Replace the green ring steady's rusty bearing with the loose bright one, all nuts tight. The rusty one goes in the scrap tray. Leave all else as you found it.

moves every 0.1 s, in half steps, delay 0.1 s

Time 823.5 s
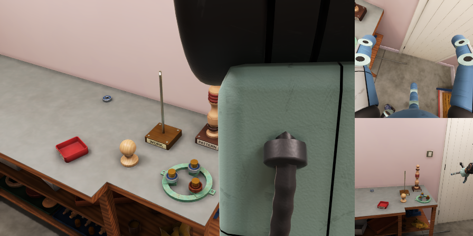C535 R562616368550556566577508436142t500418647i571541647m429541647e513507282

hold
R500506500
R502518499e499518498
R502532499e496536493
R502544496e495548494
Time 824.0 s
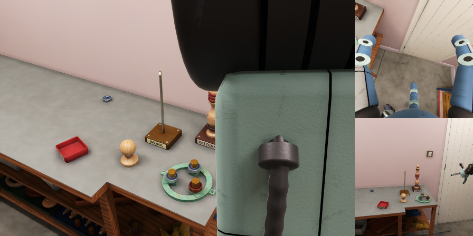C535 R562620368550556566577507436142t500418647i571541647m429541647e513511283

R500548497500500500500e498548504
R498550501e500546506
R498542504e497542500
R500536500e497540497
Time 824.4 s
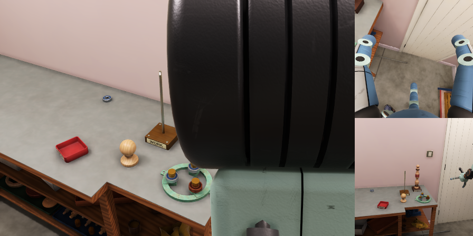C535 R562630368550556566577507436142t500418647i571541647m429541647e513521283

R500540500e498540501
R498538501e497540500
R498540501e497540500
R500540500e498540501
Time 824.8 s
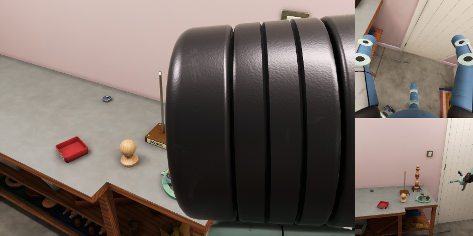C535 R562638368550556566577507436142t500418647i571541647m429541647e512528283

R500536500e496538498
R500526503e494536490
R500512500e497520490
hold
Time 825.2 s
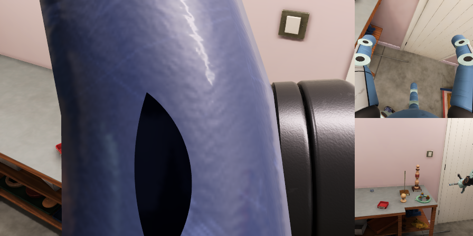C535 R561644369550556566577507436142t500418647i571541647m429541647e511536283

hold
hold
hold
hold
B501501499
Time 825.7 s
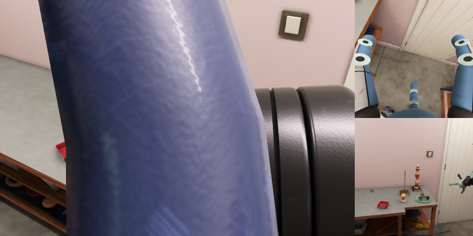C535 R562644368550556566577507436142t500418647i571541647m429541647e511537282

B503503497
R498500501 B506505495
B509508493
B512510490
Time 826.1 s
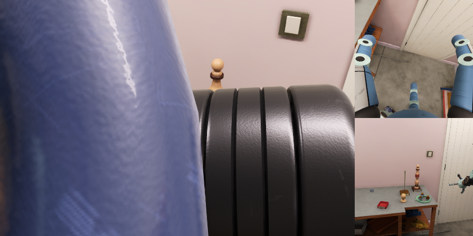C535 R560644368551556565576507435142t500418647i571541647m429541647e509537283

B514512488
B516514486
B519516485
B522518482
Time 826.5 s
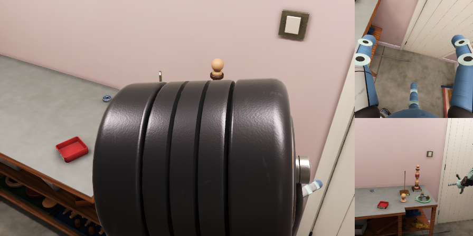C535 R556644369553556564573507432142t500418647i571541647m429541647e503537284

B524520480
B526522478
B528523477
B531525475
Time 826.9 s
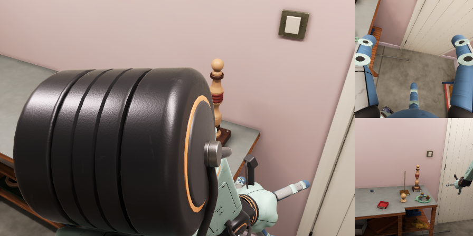C535 R549644370557556560569507428142t500418647i571541647m429541647e492537289

B533527473
B535529471
B536530470
B538531469
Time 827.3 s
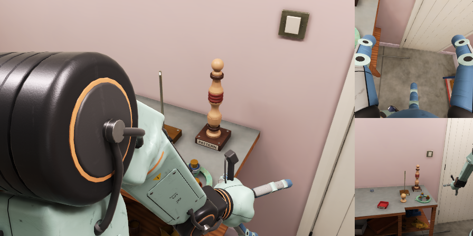C535 R540644372562556555563507423142t500418647i571541647m429541647e476537296

B540533467
B541534466
B542534465
B544535464
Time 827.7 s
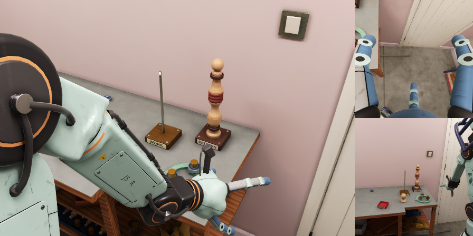C535 R528644376568556548554507416142t500418647i571541647m429541647e454537309

B545536463
B546537462
B547538461
B547539461
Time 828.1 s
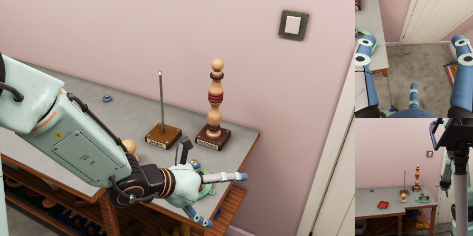C535 R517644381573556540544507410142t500418647i571541647m429541647e436537323

B547539461
B548539461
B548538461
B549539460
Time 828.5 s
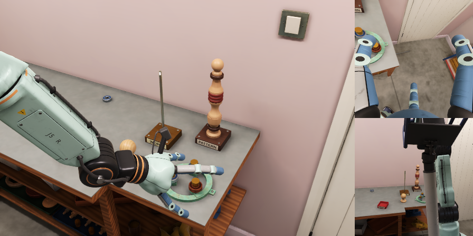C535 R507644387576556532534507406142t500418647i571541647m429541647e422537335

B548539461
B548539461
B547538462
B546537461
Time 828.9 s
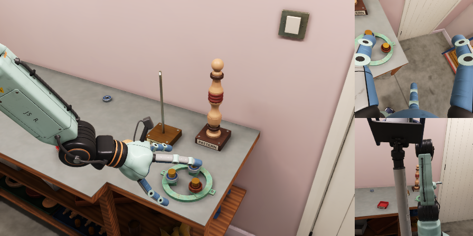C535 R495644397580556522521507403142t500418647i571541647m429541647e403537359

B545536462
B544536464
B544536464
B542535465
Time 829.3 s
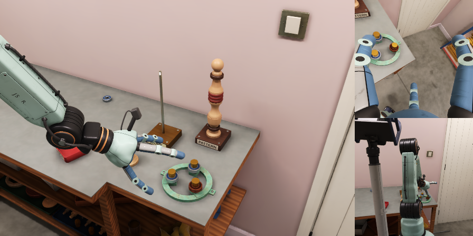C535 R486644405582556513510507401142t500418647i571541647m429541647e390537378

B542534466
B540532468
B538531469
B536530469
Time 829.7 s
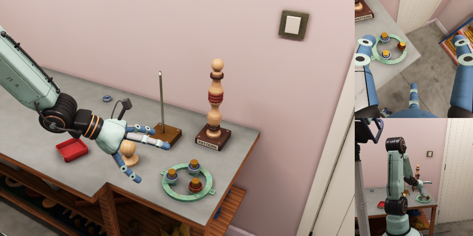C535 R480644414583556504500507400142t500418647i571541647m429541647e381537397

B534528471
B533527473
B531526475
B528524477
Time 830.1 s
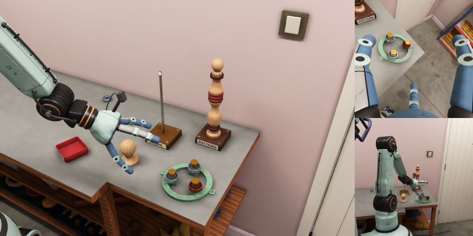C535 R475644421583556498493507401142t500418647i571541647m429541647e376537409

B526522478
B524520480
B521518482
B519516484
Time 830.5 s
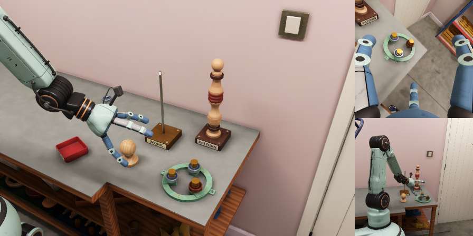C535 R472644427583556493487507401142t500418647i571541647m429541647e372537422

B516514486
B514512489
B512509491
B509507493
